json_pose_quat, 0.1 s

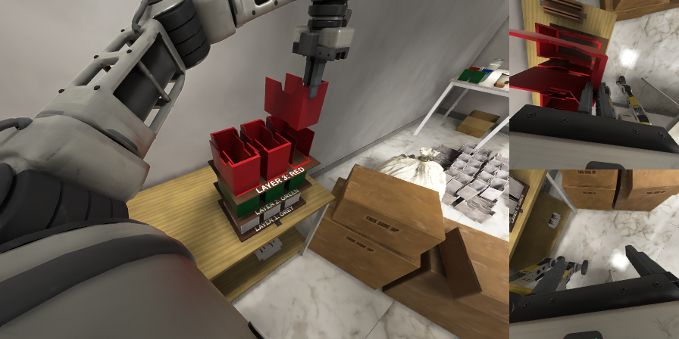R 267 -362 404, 36 14 -92, 36 -93 0, 110. L 531 212 497, 0 0 -100, -33 -94 0, 8. Base. Head 38 43. Camera 106 51 641, 58 45 -68, 62 -79 0
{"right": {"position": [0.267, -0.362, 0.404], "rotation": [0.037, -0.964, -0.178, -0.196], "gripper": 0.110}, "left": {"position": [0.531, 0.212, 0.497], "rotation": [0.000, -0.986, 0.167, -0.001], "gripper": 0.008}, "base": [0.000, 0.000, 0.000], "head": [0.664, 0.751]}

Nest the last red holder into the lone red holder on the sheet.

{"right": {"position": [0.267, -0.362, 0.405]}, "left": {"position": [0.535, 0.209, 0.489], "rotation": [0.001, -0.985, 0.171, -0.002], "gripper": 0.000}}
